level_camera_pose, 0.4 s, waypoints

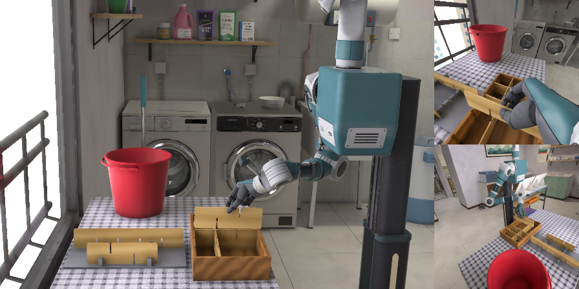R 56 600 1679, -54 84 -4, -16 -5 99, 0, tips 16 42 123, 22 56 124, 4 55 122, -10 38 59, -21 37 55. Base. Camera 1502, 1 23 97, 100 -2 0
R514650670446584496484495599000t500500500i500500500m500500500r500500500l500500500 B500500500

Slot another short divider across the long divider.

R514657669447585497486494599000t502515494i499492497m501493496l501500500
